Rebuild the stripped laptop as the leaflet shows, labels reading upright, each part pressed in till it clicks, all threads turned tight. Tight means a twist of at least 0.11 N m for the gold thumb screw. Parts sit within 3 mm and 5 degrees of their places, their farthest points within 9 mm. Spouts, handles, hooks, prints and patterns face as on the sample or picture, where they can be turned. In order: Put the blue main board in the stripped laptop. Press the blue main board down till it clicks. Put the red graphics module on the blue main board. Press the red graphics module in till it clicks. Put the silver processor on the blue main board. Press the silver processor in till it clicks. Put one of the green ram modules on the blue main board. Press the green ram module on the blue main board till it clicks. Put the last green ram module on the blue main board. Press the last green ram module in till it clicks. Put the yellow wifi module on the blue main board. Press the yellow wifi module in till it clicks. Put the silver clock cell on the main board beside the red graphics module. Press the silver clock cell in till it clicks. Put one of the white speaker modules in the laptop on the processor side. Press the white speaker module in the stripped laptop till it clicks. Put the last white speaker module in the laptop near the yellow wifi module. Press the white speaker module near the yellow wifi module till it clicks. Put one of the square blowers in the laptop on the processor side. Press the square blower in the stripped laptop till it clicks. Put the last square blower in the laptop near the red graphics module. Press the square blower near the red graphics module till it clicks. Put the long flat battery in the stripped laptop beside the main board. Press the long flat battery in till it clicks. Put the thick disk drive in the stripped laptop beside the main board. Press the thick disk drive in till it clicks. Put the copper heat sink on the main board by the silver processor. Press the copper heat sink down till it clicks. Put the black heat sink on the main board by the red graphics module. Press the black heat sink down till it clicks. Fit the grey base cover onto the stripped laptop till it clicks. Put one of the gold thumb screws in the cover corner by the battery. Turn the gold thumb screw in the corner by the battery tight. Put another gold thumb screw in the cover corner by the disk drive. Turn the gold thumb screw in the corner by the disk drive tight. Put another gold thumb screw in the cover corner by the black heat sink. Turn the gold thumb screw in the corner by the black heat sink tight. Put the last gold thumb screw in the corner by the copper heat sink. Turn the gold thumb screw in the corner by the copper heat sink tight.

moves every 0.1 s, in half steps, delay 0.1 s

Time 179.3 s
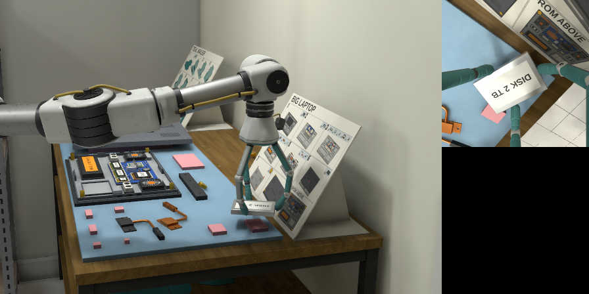C515 R520620578500600500539500408074t500457699i538521699m462522699e438564546

R407482545500458500500
R395492553500444500500
R387494557501438503500
R384496560501434503500e480508462
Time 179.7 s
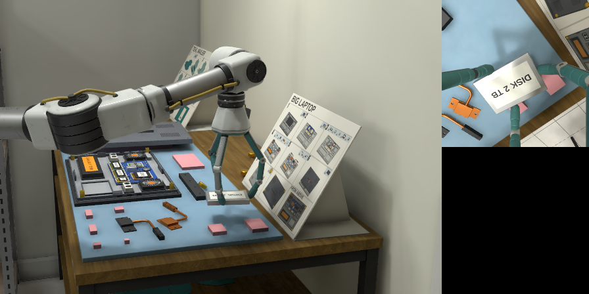C515 R504617586501600499562499422074t500457699i537522699m462522699e433565536

R382498559501432503500e484506470
R382498559501430503500e486506475
R384496560501430503500e488508480
R385498558499430502500
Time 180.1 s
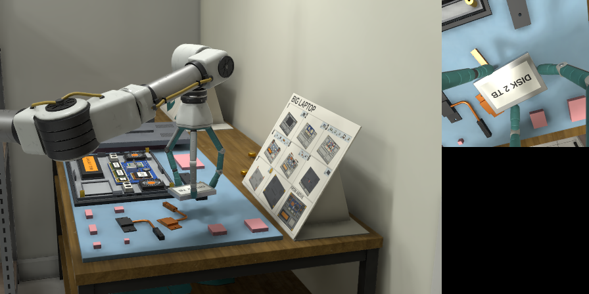C515 R483617597501600500589499455074t500457699i537522699m462522699e430565529

R384496560499432502500
R385498558499432502500
R387496559501432503500
R387496559501432503500
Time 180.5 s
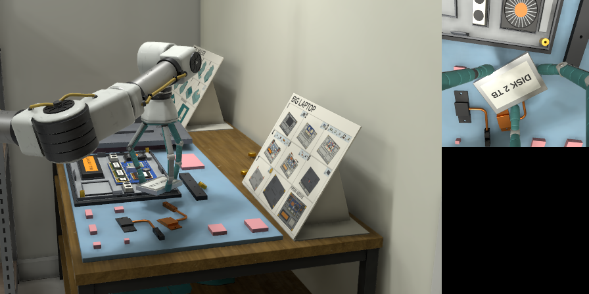C515 R463617608501600500600499497074t500457699i537522699m462522699e429566528

R384496560501432503500
R384496560499432502500e517496528
R385498558499432502500i493495499e519494533
R393498554499434502500
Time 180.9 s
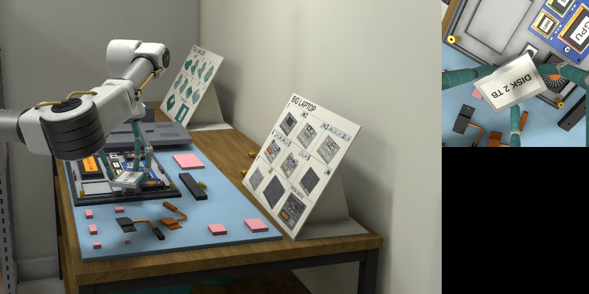C515 R442617618501600500592499539074t500457699i537522699m462522699e432566532

R403498550499438502500
R419500541499452502500
R435506535502466501500
R455510521502480501500
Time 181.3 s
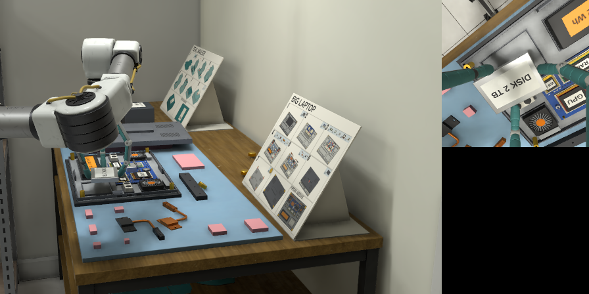C515 R426618627501600500573500569074t500457699i538521699m462522699e436565541

R474514511
hold
R494504504
hold
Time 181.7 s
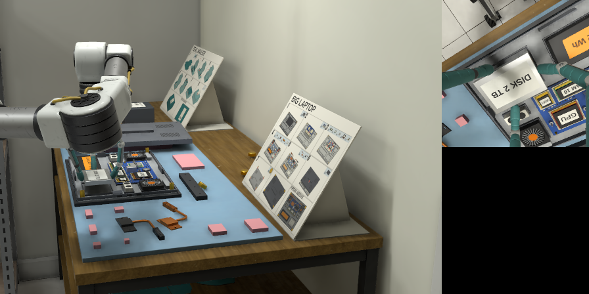C515 R422620629500600501568499573074t500457699i538521699m462522699e437566544

hold
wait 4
R500498500
hold
hold
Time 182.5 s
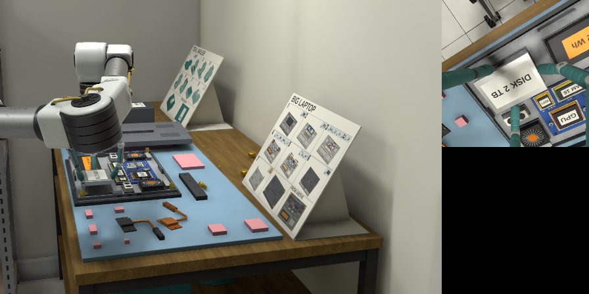C515 R422620629500600501568499573074t500457699i538521699m462522699e438566544

R497496501
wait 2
R497504501
R495512502
R495520502
R496520500
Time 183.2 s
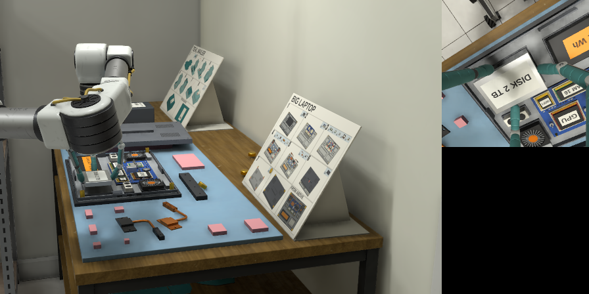C515 R422621629500600501568500573074t500457699i538521699m462522699e437567544

R496516500
R496512500
R497508501
R499504502t500505500i494497499m506495499
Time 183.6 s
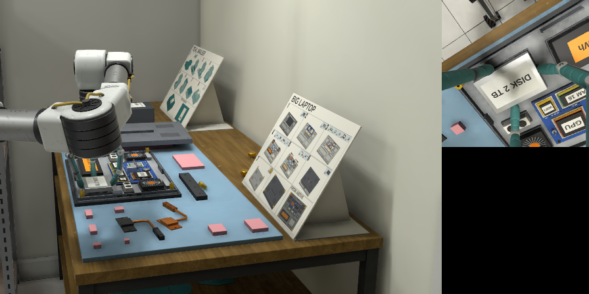C515 R421625629500600501568499573074t500457699i538521699m462522699e437569544

Rt500502500i498499500m502498500
R497500501t500499500i501500500m499500500
R497498501t500499500i502501500m499501500
Rt500498500i502501500m499501500
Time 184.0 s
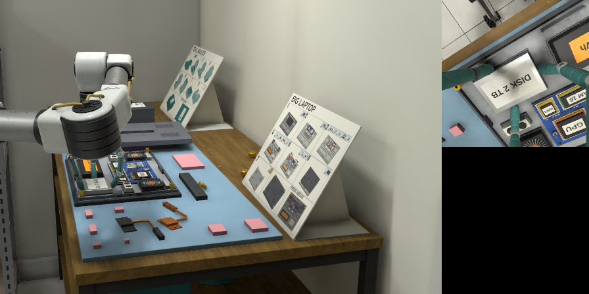C515 R421626629500600501568500573077t500456699i538522699m460522699e437570544

Rt500498500i502501500m498501500
Rt500495500i504502500m496502500
Rm497502500
hold
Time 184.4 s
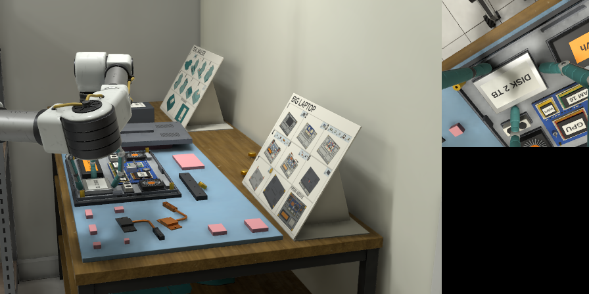C515 R422626629500600501568499573084t500452699i542524699m458524699e437569544

Ri501501500
R497496501
R497482501
R497470501t500503500i497499500m503499500
R499472497497500501500t500508500i493496500m507496500
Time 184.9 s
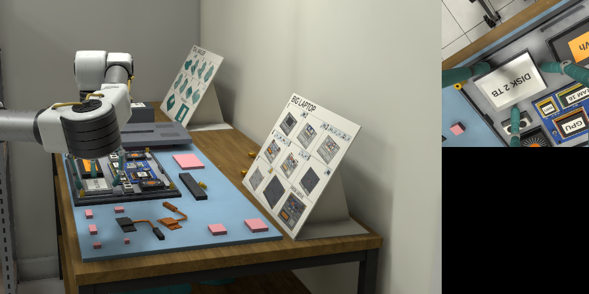C515 R422624629500600501568499573086t500451699i543525699m457525699e437569544

R500484496t500512500i490494500m510494500e497492492
R501494492t500512500i490494500m510494500e494496487
R501498492t500512500i490494500m510494500e493498480
Rt500502500i497498500m503498500
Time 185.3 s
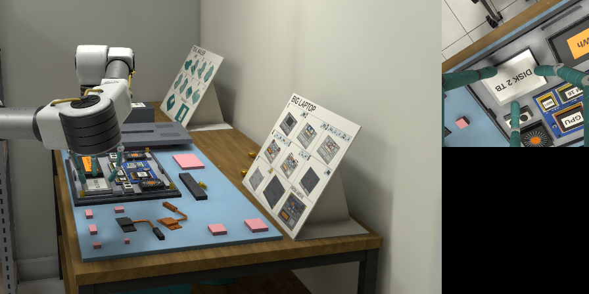C515 R422622628500600499568501573060t500465699i532518699m468518700e437567543

Rt500511498i486492497m515492497
Rt500504500i497498500m503498500
R497500501t500507499i492496498m508496498
Rt500498501i503502501m497502501
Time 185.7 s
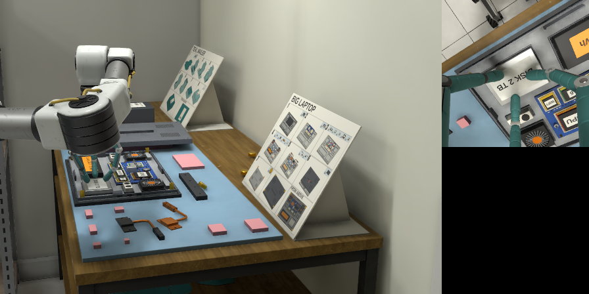C515 R422622627500600500568501573040t500473699i523513699m478513699e437567542

R497502501i502501501
R497504501
R497508501
R497514501
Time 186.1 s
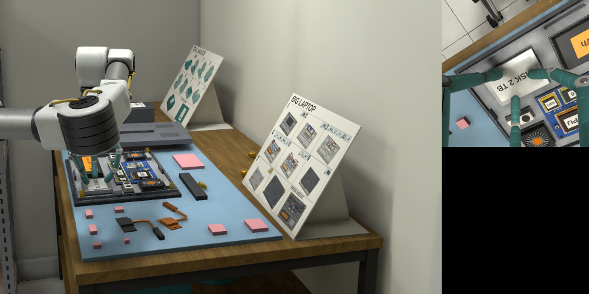C515 R422623627499600500568501573043t500472699i524514699m476514699e437567542

R497520501
R497526501
R497534501
R497534501i499500501
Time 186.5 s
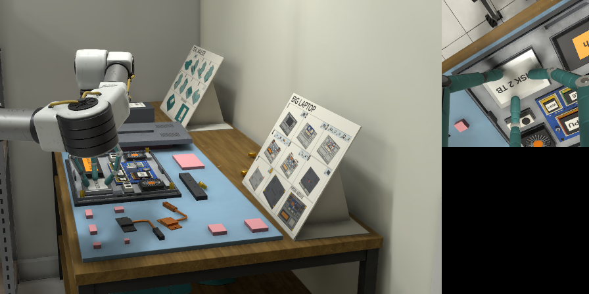C515 R422624627500600500568500573043t500472699i524514698m476514698e437568542

R497530501t500503500i496497500m504498500
R497518501t500501501i497498501m502498501
R497504501t500499501i500500501m500500501
R497500501t500497501i502501501m498501501
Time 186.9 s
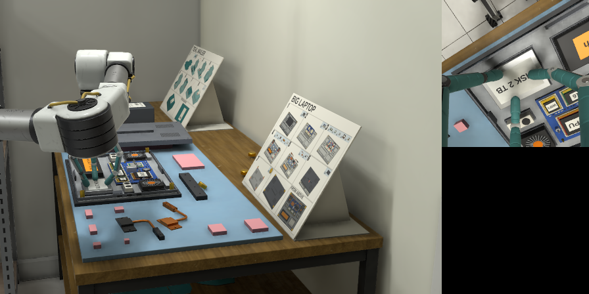C515 R422624627500600500568500573043t500472699i524514698m476514698e437569542

Rt500497501i503502501m497502501
Rt500496501m497502502
Ri504502502
Rt500496501i504502502m496503502
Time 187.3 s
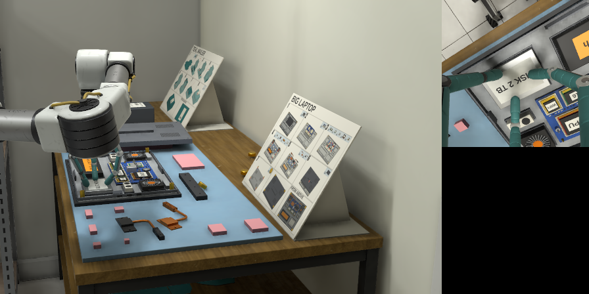C515 R422624627500600500568501573045t500471699i525514699m475514699e437568542

Rt500495500i506503501m494504501
R497494501t500495500i507504501m493504501
R497484501t500496500m492505501
R497468501t500501500i505503501
R497454501i499499500m501499500
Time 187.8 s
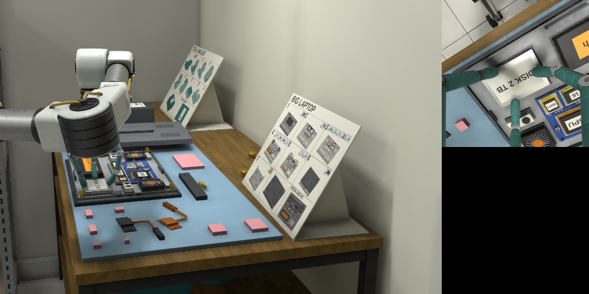C515 R422623627500600500568501573059t500465700i531518700m469518700e437568542

R497456501i497498500
R497466501i497498499m503498499
R497480501
hold
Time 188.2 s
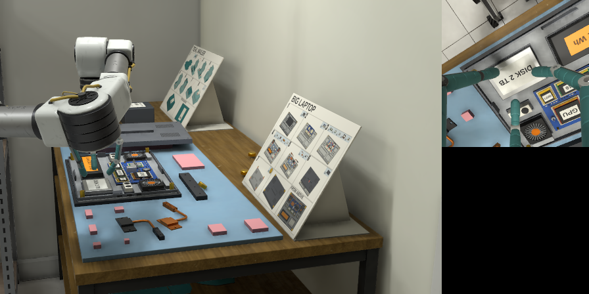C515 R422616627500600500568501573056t500466700i529517700m470517700e437565543

hold
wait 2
Rt500491502i508505502m492504502
Rt500471505i526515505m475515505
Rt500454502i543525502m458525502
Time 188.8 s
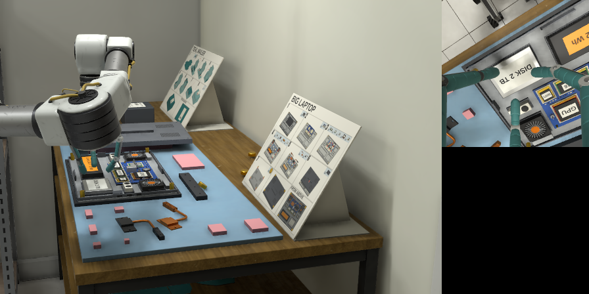C515 R422615627500600500568501573059t500464700i531518700m469518700e437564543

Rt500455498i543525498m457525498
Rt500468495i528516495m471516495
hold
hold
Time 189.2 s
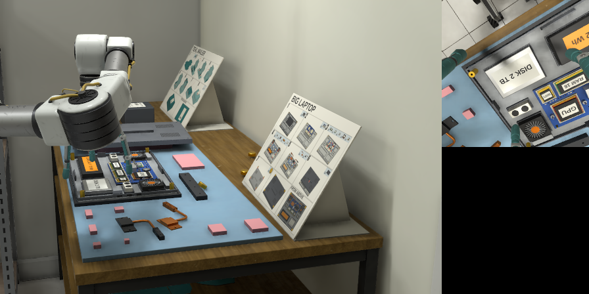C515 R422615627500600500568501573175t500407700i581547700m418547700e437564543

hold
R504498495t500503500i498499500m503499500
R511498487t500509500i493496500m508496500
R519498479500504500500t500512500i489494500m511494500
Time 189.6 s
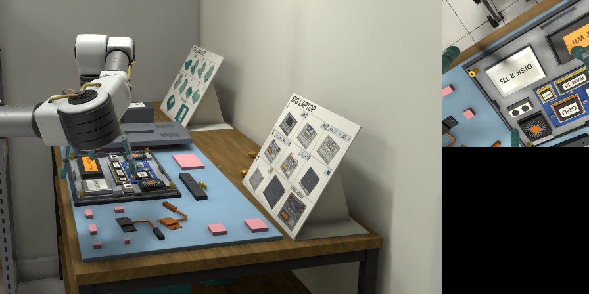C515 R423615627500600500568501573175t500406699i581547700m419547699e437564543

R523500475500506500500t500512500i490494500m510494500e483504466
R528500472498512499500t500512500i490494500m510494500e482500459
R532498467498518499500t500512500i490494500m510494500
R539498462498522499500t500512500i490494500m510494500
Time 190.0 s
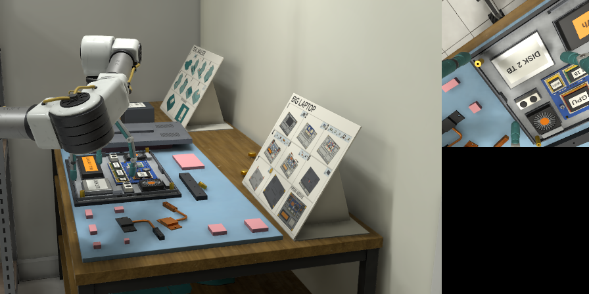C515 R427616622499600499572501570142t500423700i567539700m433539700e434565538

R543498457498526499500t500512500i490494500m510494500
R549500453498526499500t500512500i490494500m510494500
R549498453498526499500t500512500i490494500m510494500
R549498451498526499500t500512500i490494500m510494500
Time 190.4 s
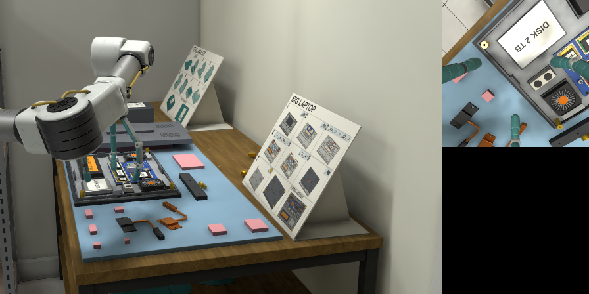C515 R436616614499600499582502557111t500439700i554531700m446531699e430566530

R549498451496526500500t500512500i490494500m510494500
R550498449496526500500t500512500i490494500m511494500
R552498450498526499500t500512490i490494497m511494496
R552498450498526499500t500512479i489494487m510494486
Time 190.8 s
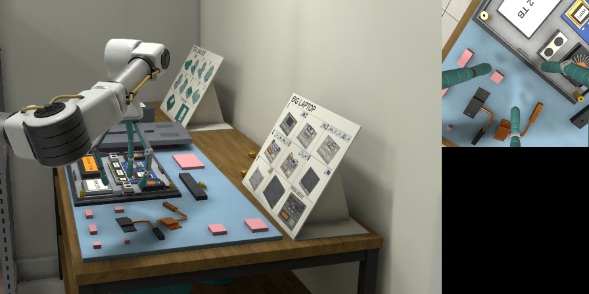C515 R445616604498600497590503543080t500456699i541524699m459523699e426567524

R549498451498526499500t500512470i490494478m510494475
R549500451496526499500t500510479i490494473m510495474e480496475
R549500451498526499500t500504490i496498485m503499487e481496477
R550498449498526499500t500502498i498499491m502499493e484500481
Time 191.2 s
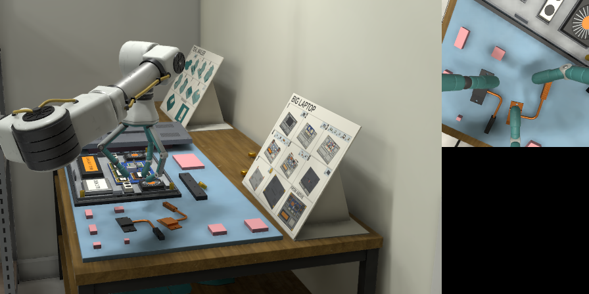C515 R455616594497600496596504528046t500472668i526515672m475515671e423567519

R549498451497526501500t500502499i500500501m500499500
R549500451497522501500t500508497i493496499m507495498
R549502453498518499500t500501500i501501500m499500500
R546514454498512499500t500504498i493496494m507497495
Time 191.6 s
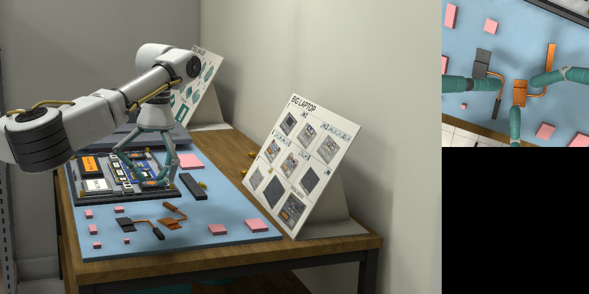C515 R464616585496600496599505513037t500477666i522513670m478512669e420567516

R542526459t500495502i502501498m498502499
R529542470
R515548482
R506542491
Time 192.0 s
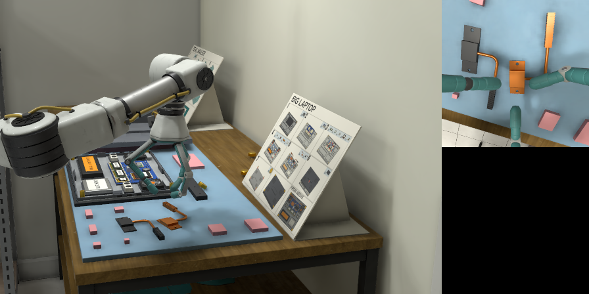C515 R472623577495600495600505509042t500472668i524513667m477514668e419570514

R501530498
R499516502
hold
hold
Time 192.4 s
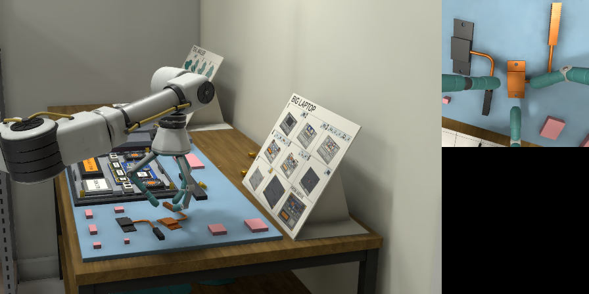C515 R472628577496600495600505509043t500472668i524514667m476514668e418571514

hold
R496508500501500498500
R496520500
R494532498
R496536500501500498500
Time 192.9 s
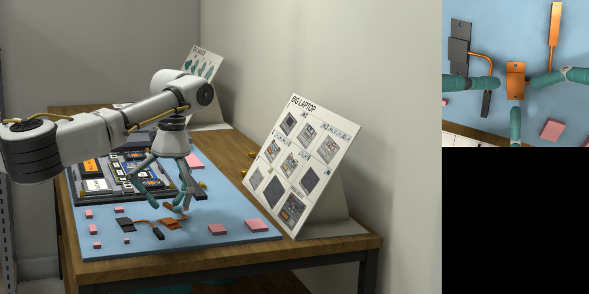C515 R472630577496600496600504509043t500472668i524514667m476514668e418572513

R496532500
R496526500t500503500i498499500m502498500
R497516501t500505500i496498500m504497500
R497508501t500505500i496498500m504497500
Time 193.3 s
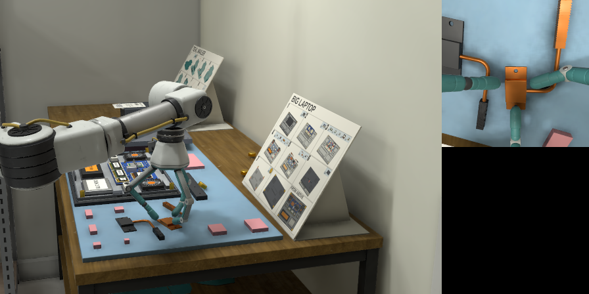C515 R472636577497600496600503509040t500474668i523513667m477513668e417574512

Rt500505500i496498500m505498500
Rt500505500i496498500m505498500
Rt500501499i499499499m501500499
Rt500503498i496498498m503498498
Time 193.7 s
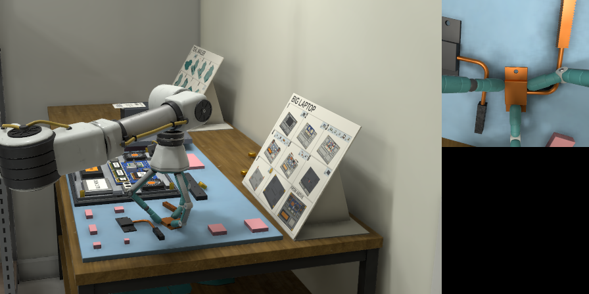C515 R472637577497600496600503509032t500479668i520512668m481511668e417574512

Rt500505496i493496496m506496496
Rt500506497i492495496m507495497
Rm507496497
Ri491495496
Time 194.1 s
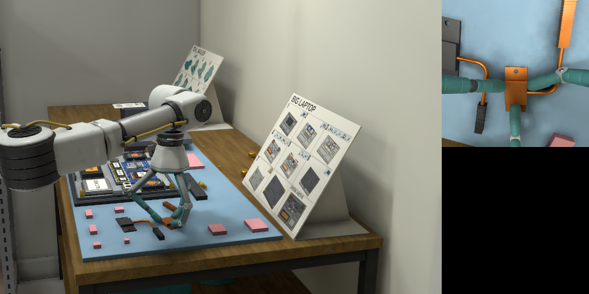C515 R472637577497600496600503509030t500480666i520511667m482510667e417574512

hold
Rt500503499i494497497m504498499
R497490501
R497482501
R499468504
R496456509
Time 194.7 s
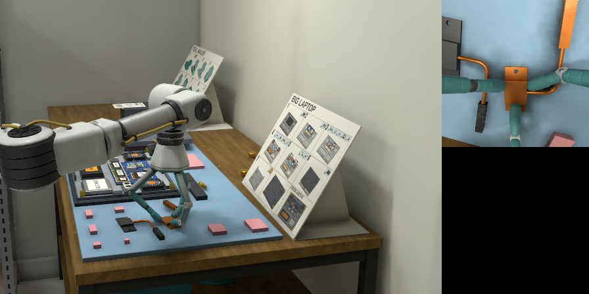C515 R472636577497600496600503509030t500479667i520512667m482510667e417574512

R490448524e512480513
R483448543500502500500
R473460569498506499500
R467476590498508499500
